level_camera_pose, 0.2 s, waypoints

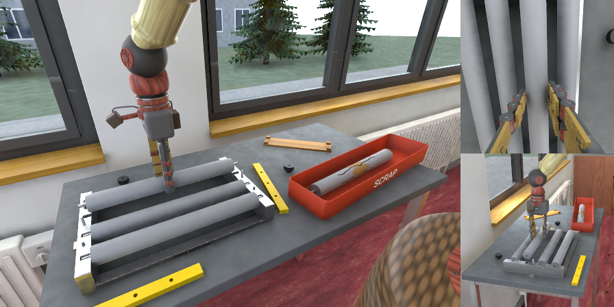R -161 322 494, 0 100 1, -44 -1 90, 35. Camera 1254, -1 46 89, 100 3 0
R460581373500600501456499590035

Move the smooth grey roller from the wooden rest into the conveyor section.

R460581374500600501456499590027
